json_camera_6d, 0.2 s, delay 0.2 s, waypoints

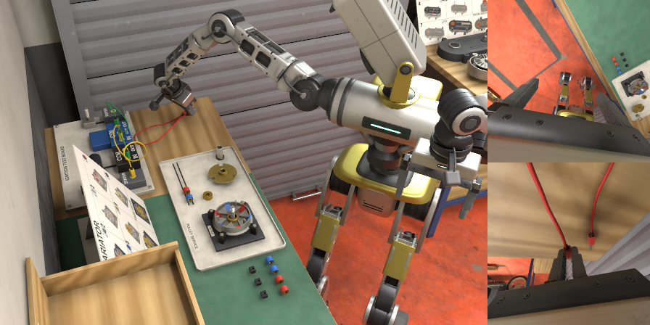R -186 -178 1788, 30 44 84, -74 -45 50, 12. L 360 74 998, 0 75 66, -89 -31 35, 110. Base. Camera 1096, 0 -75 -66
{"right": {"position": [-0.186, -0.178, 1.788], "rotation": [-0.600, 0.776, -0.193, -0.741, -0.449, 0.499], "gripper": 0.012}, "left": {"position": [0.360, 0.074, 0.998], "rotation": [-0.462, 0.580, -0.670, -0.887, -0.306, 0.346], "gripper": 0.110}, "base": [0.000, 0.000, 0.000]}

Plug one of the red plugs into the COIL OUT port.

{"right": {"position": [-0.195, -0.201, 1.735], "rotation": [-0.701, 0.653, -0.288, -0.680, -0.489, 0.547], "gripper": 0.000}, "left": {"position": [0.361, 0.074, 0.997], "rotation": [-0.462, 0.581, -0.670, -0.887, -0.307, 0.346], "gripper": 0.110}, "base": [0.000, 0.000, 0.000]}
